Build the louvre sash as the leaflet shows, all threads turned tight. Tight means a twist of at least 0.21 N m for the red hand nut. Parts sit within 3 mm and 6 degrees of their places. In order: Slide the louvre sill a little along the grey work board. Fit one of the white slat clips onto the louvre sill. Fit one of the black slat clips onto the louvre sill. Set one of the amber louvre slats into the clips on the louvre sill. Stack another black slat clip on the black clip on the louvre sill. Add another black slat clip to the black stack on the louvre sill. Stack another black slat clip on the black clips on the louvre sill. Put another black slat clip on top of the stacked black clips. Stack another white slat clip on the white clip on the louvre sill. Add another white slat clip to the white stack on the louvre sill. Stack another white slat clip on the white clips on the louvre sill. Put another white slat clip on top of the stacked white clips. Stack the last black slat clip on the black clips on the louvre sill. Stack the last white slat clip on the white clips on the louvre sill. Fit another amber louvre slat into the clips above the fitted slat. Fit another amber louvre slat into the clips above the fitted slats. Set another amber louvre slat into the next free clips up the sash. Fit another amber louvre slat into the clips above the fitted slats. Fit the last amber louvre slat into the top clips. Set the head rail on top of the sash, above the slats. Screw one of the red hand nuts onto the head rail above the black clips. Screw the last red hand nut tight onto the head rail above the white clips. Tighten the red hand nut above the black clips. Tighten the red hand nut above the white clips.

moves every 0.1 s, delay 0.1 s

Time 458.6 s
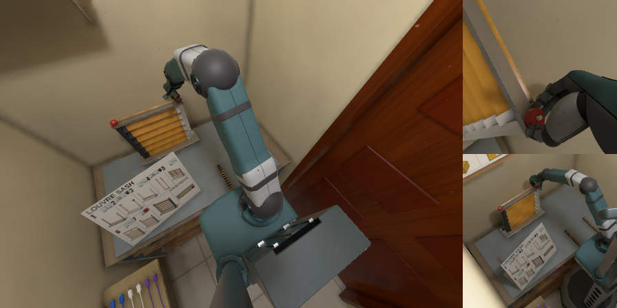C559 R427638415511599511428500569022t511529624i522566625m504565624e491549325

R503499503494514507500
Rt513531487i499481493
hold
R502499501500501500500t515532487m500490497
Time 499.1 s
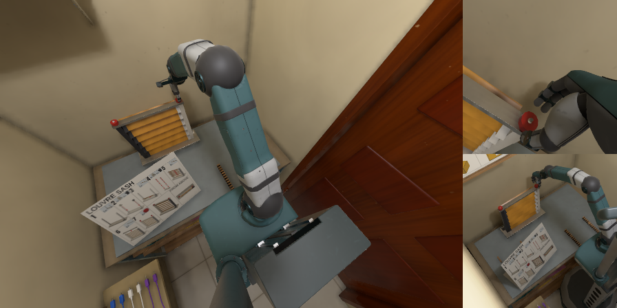C559 R429632415492600497456499590047t515516624i522578625m504578625e493547324

R522471469501496497500
R528473459502495497500
R530474455502495497500
R528477457501495496500
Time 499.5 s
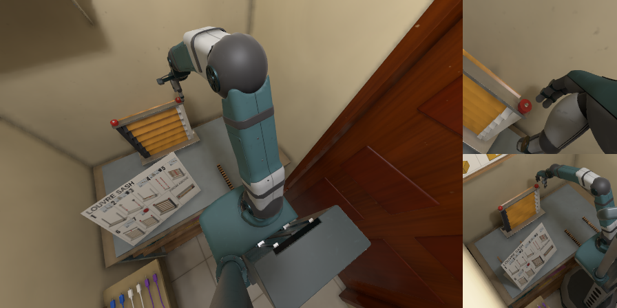C559 R438620402496600499451499587064t515508624i522586625m504586625e501538312

R521482467500496496500
R515488477500497497500
R508494488
hold
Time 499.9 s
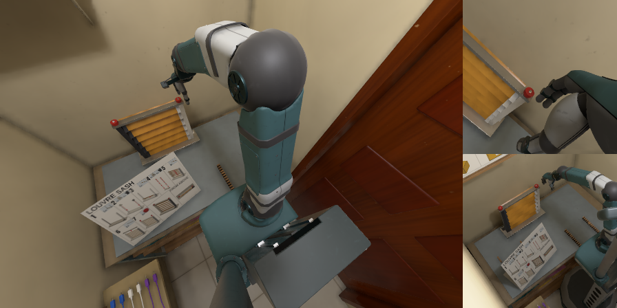C559 R447613389499600500446499584064t515508624i522586625m504587625e510531298

R500500500
hold
hold
hold
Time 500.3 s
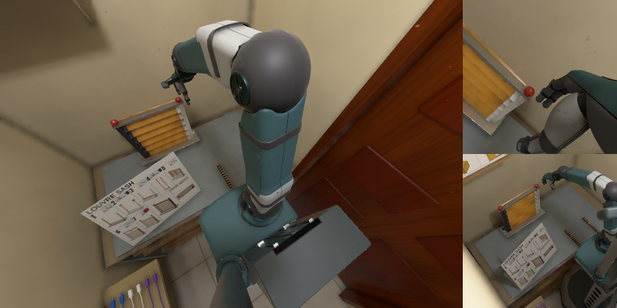C559 R447613389500600500446500584064t515508624i522586625m504587625e511531296

hold
hold
hold
hold
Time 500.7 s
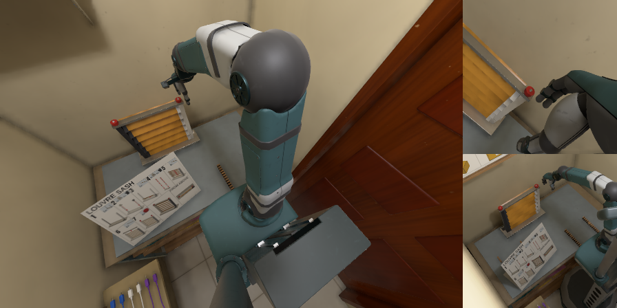C559 R447613389500600500446500584064t515508624i522586625m504587625e511531297

hold
hold
hold
